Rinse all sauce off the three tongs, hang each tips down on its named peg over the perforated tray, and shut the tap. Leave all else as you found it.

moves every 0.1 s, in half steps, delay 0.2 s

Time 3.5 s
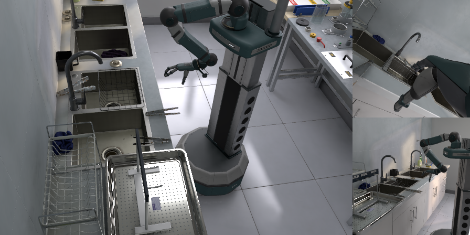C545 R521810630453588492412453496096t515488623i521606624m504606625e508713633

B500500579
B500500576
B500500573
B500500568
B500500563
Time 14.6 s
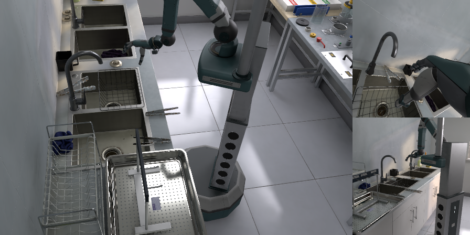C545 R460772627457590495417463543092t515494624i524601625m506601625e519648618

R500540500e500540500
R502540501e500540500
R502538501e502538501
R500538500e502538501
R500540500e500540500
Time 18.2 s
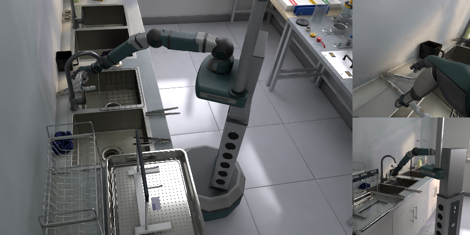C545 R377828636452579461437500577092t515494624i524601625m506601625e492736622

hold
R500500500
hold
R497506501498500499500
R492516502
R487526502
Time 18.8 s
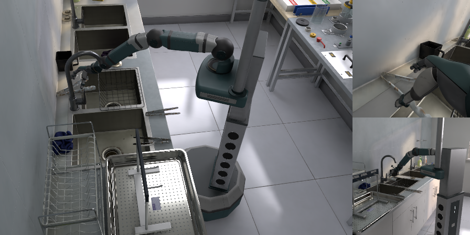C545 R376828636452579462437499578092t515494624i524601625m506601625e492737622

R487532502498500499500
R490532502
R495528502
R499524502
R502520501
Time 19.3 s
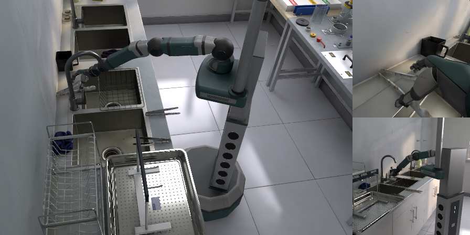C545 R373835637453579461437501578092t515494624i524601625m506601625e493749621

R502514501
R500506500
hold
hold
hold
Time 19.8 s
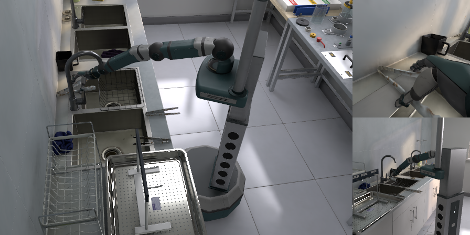C545 R373839637452579461437501578092t515494624i524601625m507600625e494756621

Rt500513500i500488500m500488500
hold
Rt500511500i500490500m500488500
Rt500511500i500489500m499488500
Rt500512500i500489500m499500500
Rt500498500i500489500
Rt500503500i500500499m499496500
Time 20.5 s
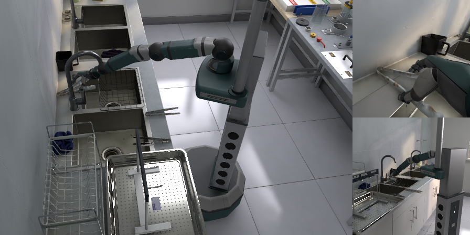C545 R373839637452579461437500578064t515508625i524586626m507587625e494756621

Rt501517497i499497499m499487498
Rt502534493i499491499m499481497
Rt502532492i499485498m499484497
Rt502526491i499479495m499483496
Rt501514496i499481495m500485497
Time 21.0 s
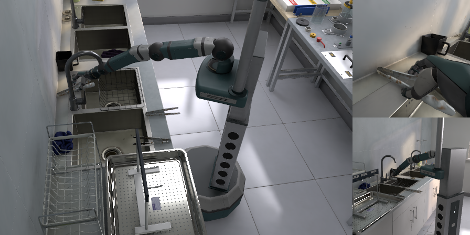C545 R373839637453579461437501578036t516526623i523577625m506576624e494756621

Rt500502501i499488498m500491499
Rt499497502i500495500m500497501
Rt499495502i500500501m500501502
Rt499498501i500498500m500500501
Rt499498501i500499500m500500501
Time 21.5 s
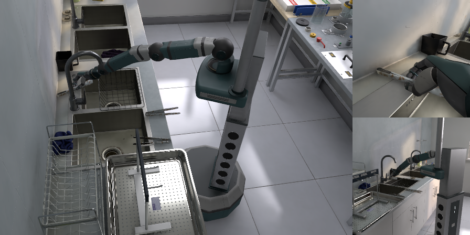C545 R373839637453579461437501578011t516537622i523563624m506563623e494757621

Rt500499501
Ri500500501m500500501
hold
Rm501501500
Rt500501499
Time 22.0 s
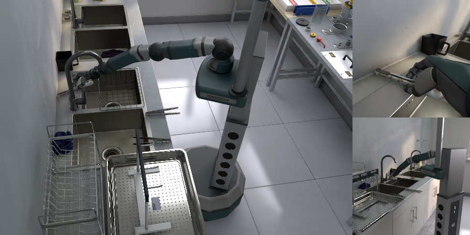C545 R373839637453579461437501578020t515529624i523564625m506564625e494756621

Rm500501500
Rt500501500
R503498499t500501500i500500499
R507492499
R513482498
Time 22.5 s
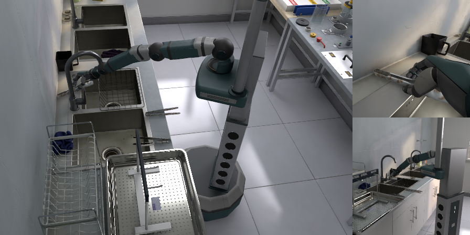C545 R373839637453579461437501578023t515528624i523565626m507566625e494756621

R515474497499500502500i500499500
R515474497
R513478498500500500500
R510484498
Rt501502500
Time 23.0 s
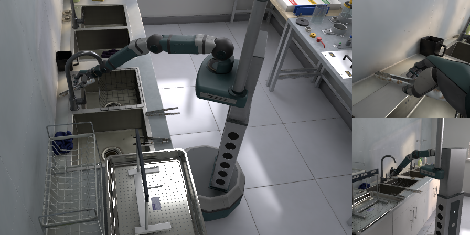C545 R377834636452578461438500578025t515527624i524566625m506567625e492743621

hold
hold
R522494498
R548488499
R573482498499502497500
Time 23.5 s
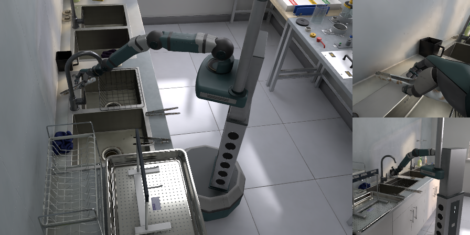C545 R378833636452579461437500578026t515526625i524566625m506567625e492739622

R588478497498502495500
R595476496498502495500
R598476496501502494500
R598476496505498491500
R595474496508492486500
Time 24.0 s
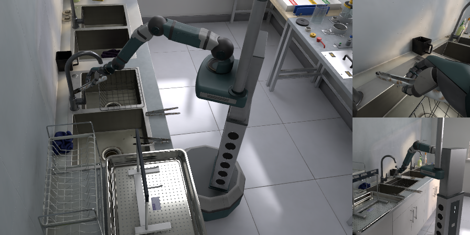C545 R398828636453579462439502579026t515526625i524566625m506567625e494717623

R591468499515482476500
R587466503523472469500
R568468505526464464500
R550472504525460461500
R538474505524456463500
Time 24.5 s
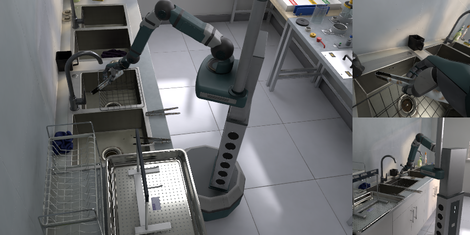C545 R424820636471590468431503572026t515526625i524566625m506567625e502696624

R536474505522454464500
R537476504519452465500
R536478501515452467500
R533480502514452469500
R534484500512450470500
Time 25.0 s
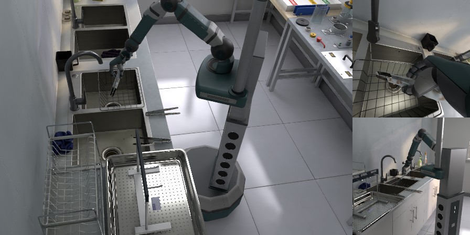C545 R438814638513598486410518540026t515526625i524566625m506567625e508686623

R534486500508448468500
R534490500505448469500
R534494500504448471500
R532496499502448471500
R532500499499446472500
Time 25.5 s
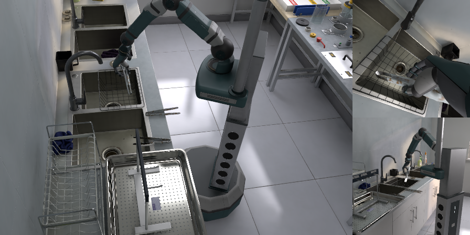C545 R448809639542590509409542498026t515526625i524566625m506567625e510684623

R532504499496446473500
R532506499492448473500
R532508499490448472500
R532510499487446473500
R532512499485448476500
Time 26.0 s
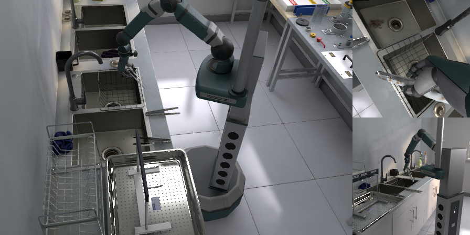C545 R458809640553578532435562456026t515526625i524566625m506567625e507687623

R532516499483448477500
R530518500479448475500
R530522498477450474500
R530522498474452477500
R530520500473452479500
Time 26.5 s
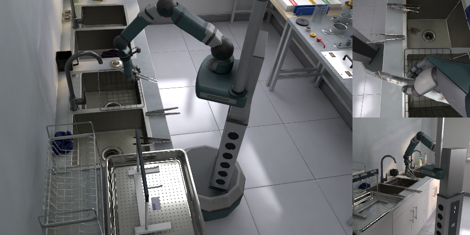C545 R467812640551572547481563425026t515526625i524566625m506567625e503694623

R530520500468454479500
R530522500467456478500
R530522498464458478500
R531520501460458481500
R530520500459462483500
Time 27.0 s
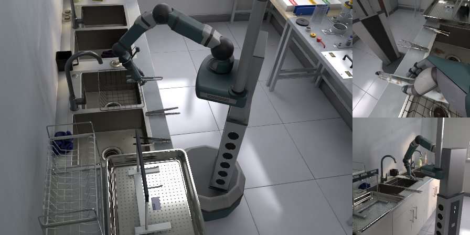C545 R475819641544576548530538412026t515526625i524566625m506567625e498705625

R525518500466470484500
R519514499473478488500
R510508498483486493500
hold
hold
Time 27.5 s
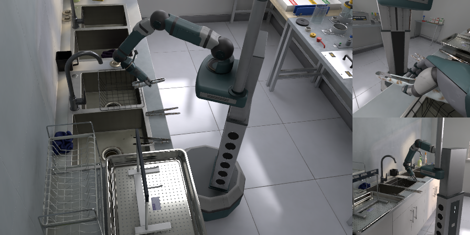C545 R482824640543583535560502420026t515526625i524566625m506567625e496714627

hold
R502512501
R502528501
R500540500
R500544500502500501500
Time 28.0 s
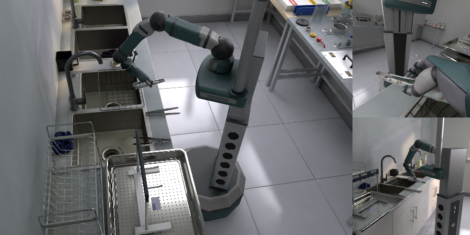C545 R482825640543584533562500421026t515526625i524566625m506567625e495716627

R502540501
R502530501
R500522500500500500500
R500516500
R500508500
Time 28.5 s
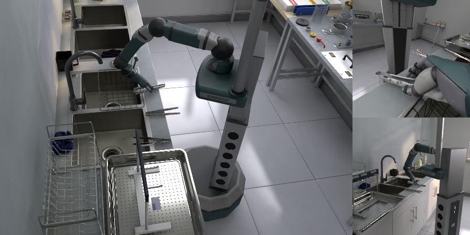C545 R483836640543584534561500421026t515526625i524566625m506567625e494725628

hold
R500500500
hold
Ri500499500m500499500
Rt500501500
Rt500499500i500501500m500501500
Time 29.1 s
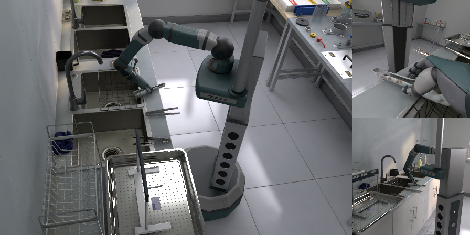C545 R482838640543584534561500421026t515526625i524566625m506567625e494727628

Rt500497500i500503500m500503500
Rt500495500i500505500m500505500
Rt500485499i500517499m500516499
Rt501472498i500529499m500528499
Rt501467496i499531498m499532497
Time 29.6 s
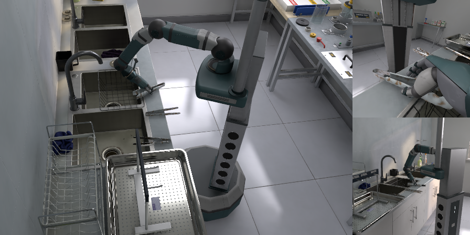C545 R482838640543584534561500421038t515519625i524572626m507573626e494727628

Rt501473495i500516499m499528495
Rt500494499i500503500m500506499
Rt499506502m500494502
Rt499509503i500498501
Rm500495501
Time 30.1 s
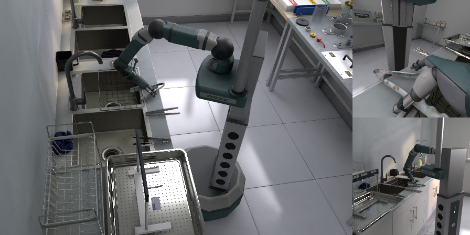C545 R482838640543584534561500421096t516484621i524602625m506610622e494727628

Ri500499500
hold
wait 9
R500498500
R500490500
R500480500
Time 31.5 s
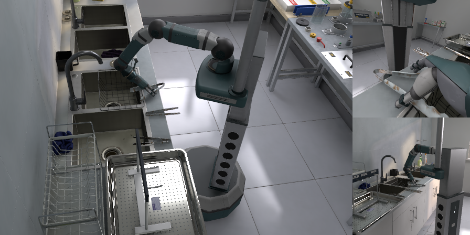C545 R482838640543584534561500421092t515493624i524600625m506600625e494727628

R500472500
R500464500502502501500
R495452502505504503500
R490442502509508505500
R489444503511508506500
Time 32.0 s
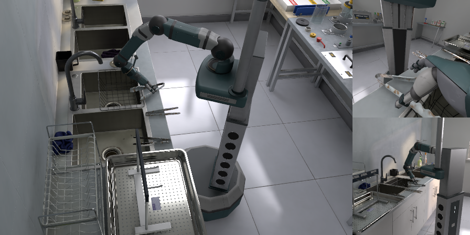C545 R482831640543584534561502421092t515493624i524600625m506600625e494721627

R490454502511508506500
R493474501
R497492501503502499500
hold
hold
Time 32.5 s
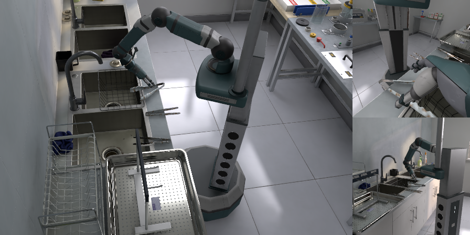C545 R480819640541583538556510418092t515493624i524600625m506600625e497709626

R492494489515510510500t500506500i500494500m500493500
R483488477530520521500t500512500i500488500m500487500
R475480466539532528500t500511500i500489500m500487500
R472478460542540536500t500511500i500489500m500488501
R470476459539546541500t500511500i500488500m500488500
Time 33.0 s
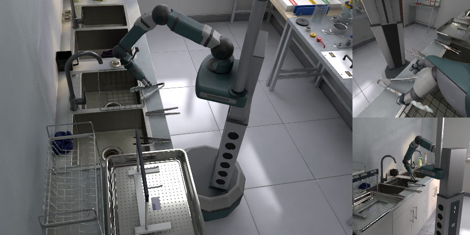C545 R477818637538580546545528415074t515502625i524591625m506591625e498704624

R470476459534550543500t500511500i500489500m500488500
R471476462527554544500t500510500i500494500m500495500
R469476461520554547500t500508500i500495500m500495500
R465474456512554550500t500502500
R457474452506552553500t501513498i499490499m500491498
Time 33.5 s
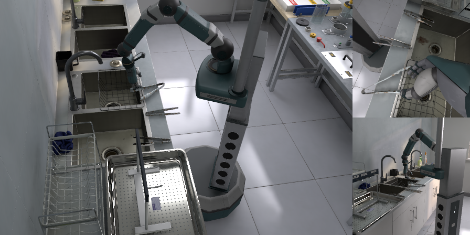C545 R468811625532577556487562423044t515517625i524576626m506576625e506686614

R448474449498550555500t500505499i500497499m500497499
R438474446492546557500t500499500i500501500m501501500
R425474442486540560500
R418476438480536562500m500502501
R412480435475530559500
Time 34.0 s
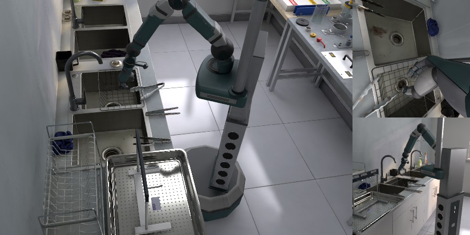C545 R453804612513589544427538444033t515523624i523571625m506571625e516674607

R407484437472526556500
R397492454473522547500
R388500476475520539500
R384510497478518529500
R384516513482516520500
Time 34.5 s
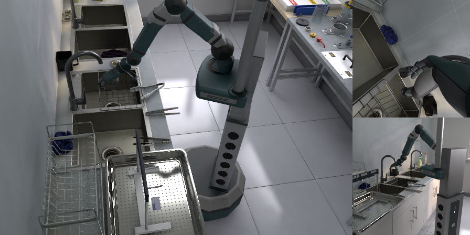C545 R426800597476594523408485464037t515521624i523572625m506572625e512677601

R388522519487514516500
R400528521489512512500
R437536516494508508500
R473542508
R494544503
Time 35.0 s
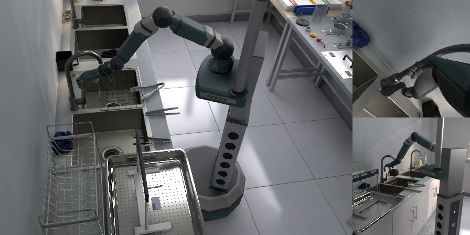C545 R397805600464592513408467481037t515521624i523572625m506572625e500696603

R501542503
R509530505
R518516505
R520504504
R520502504
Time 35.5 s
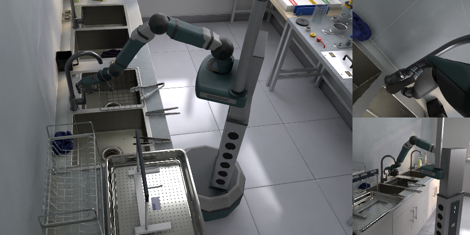C545 R397815601463592513408466481037t515521624i523572625m506572625e495705603

R520502506500502500500
R520502506
R520500506
R516500504
hold
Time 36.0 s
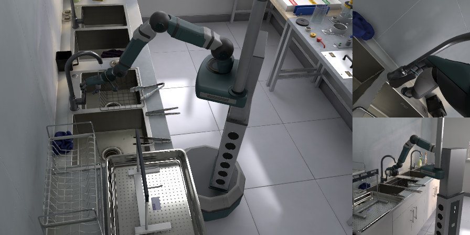C545 R402815602463592513408466482037t515521624i523573625m506573626e496703604

Ri501499500
R502500501
hold
Rm501498499
hold
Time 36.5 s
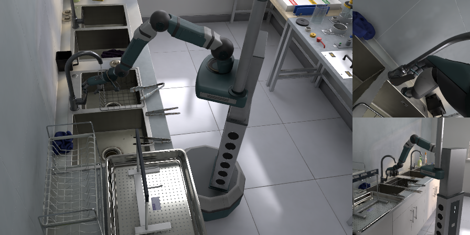C545 R403815602463592514408466482038t515521624i524573626m506573626e497702604

Ri499498500
hold
Rm499499500
hold
hold
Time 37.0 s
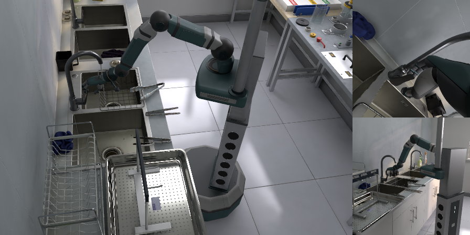C545 R403815602463592514408466482037t515521624i524572626m507572625e497702604

Ri500499499
hold
hold
hold
hold
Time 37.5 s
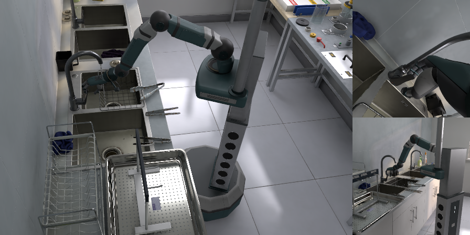C545 R403815602463592514408466482037t515521624i524572625m506572625e497702604

Ri500500501
hold
hold
hold
R500500500
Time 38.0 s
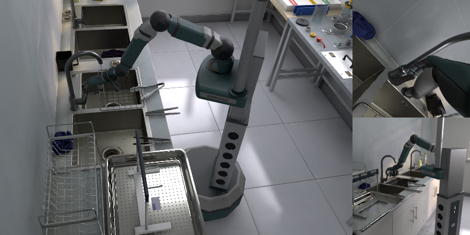C545 R403815602463592514408466482037t515521624i524573626m506572625e497702604

hold
hold
hold
hold
hold
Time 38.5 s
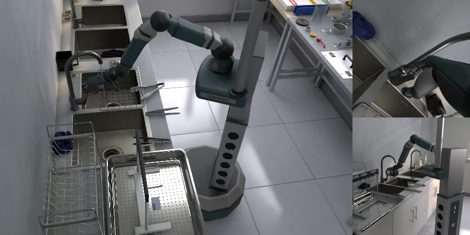C545 R403815602463592514408466482037t515521624i524572626m506572625e497702604

hold
hold
Rm501500500
hold
hold
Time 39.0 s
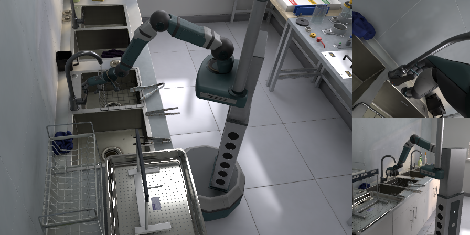C545 R403815602463592514408466482037t515521624i524572626m506572625e497702604

hold
hold
Rm499500500
hold
hold
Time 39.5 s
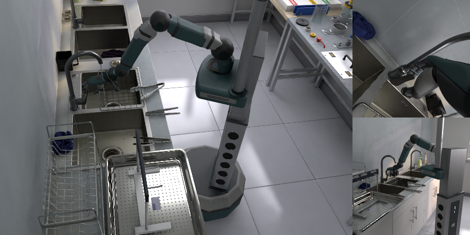C545 R403815602463592514408466482037t515521624i524572626m507573625e497702604

hold
hold
hold
hold
hold
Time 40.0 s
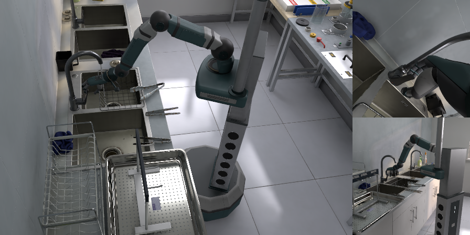C545 R403815602463592514408466482037t515521624i524572626m506573625e497702604

hold
R500486500t500496500i500505499m500504500
R498470499t500485500i500515499m500515500
R500458500i500514500
R509452500499500497500
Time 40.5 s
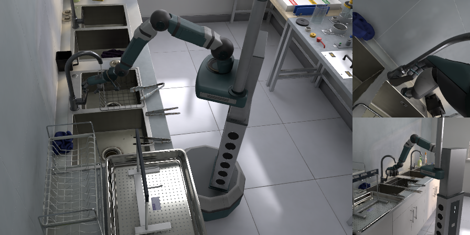C545 R403813602463592514408466482042t515519624i524575625m506575625e497701604

R545454501499500493500
R581460500500500487500
R605466499503498481500
R614474495506494476500
R610484482516482470500
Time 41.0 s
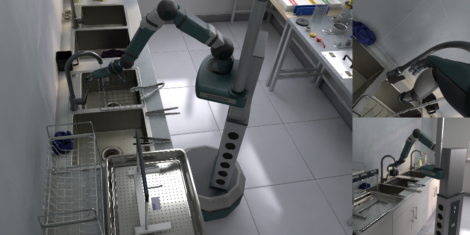C545 R416802602469594514406472482067t515506624i524587626m506587625e505687604

R597490468528466465500
R573498457533452463500
R551506452535444464500
R542508452534440466500
R542508452533438468500
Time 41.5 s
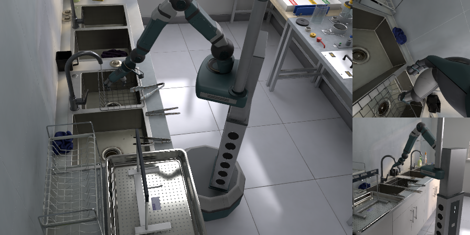C545 R440798597489596527409501458067t515506624i524587626m506587625e518672601

R541508454530438469500
R541508456526436469500
R543508457524436468500
R544508460521436468500
R547508464519434469500
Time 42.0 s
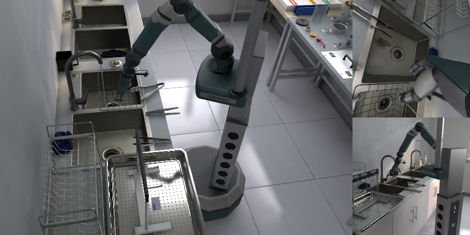C545 R453801585492585552459545420067t515506624i524587626m506587625e519672593

R547506466517434468500
R547506468514434469500
R546506470511434467500
R547508475509434466500
R546506477507434465500
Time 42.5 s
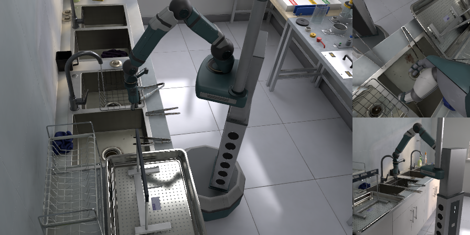C545 R465802575481580557527560425067t515506624i524587626m506587625e518675585

R547506480504434463500
R546506482502436462500
R545504483498438461500
R545504483498438458500
R546506486494440456500
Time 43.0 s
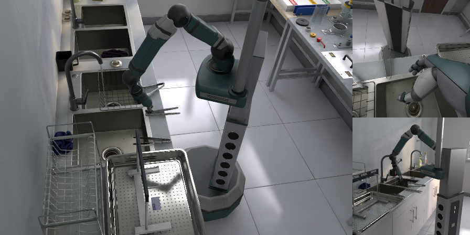C545 R478804569476586546582543463067t515506624i524587626m506587625e517679577

R545506488492444455500
R537504490492452460500
R529504493492464468500
R517504498494480481500
hold
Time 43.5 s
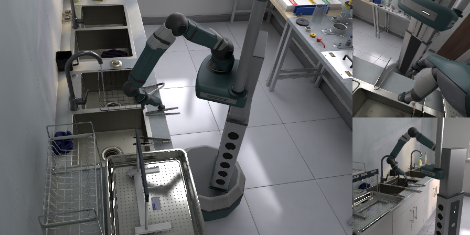C545 R490805564492595531599506510067t515506624i524587626m506587625e515686570

hold
hold
R500500500500500500500
hold
hold
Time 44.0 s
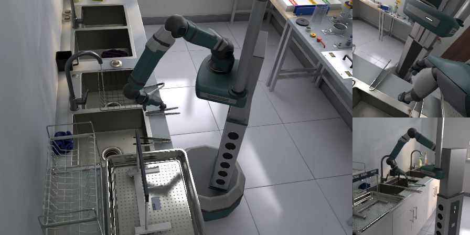C545 R492806564495596529599500515067t515506624i524587626m506587625e514687569

hold
hold
B500500499
B500500494
B500500486
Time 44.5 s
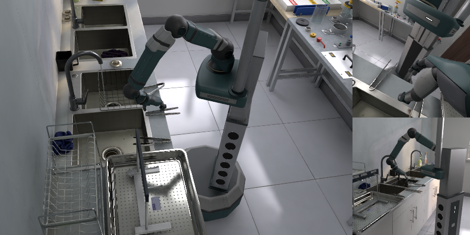C545 R492806564495596529599500516067t515506624i524587626m506587625e514687569

B500500477
B500500469
R499500502 B500500462
B500500454
B500500447
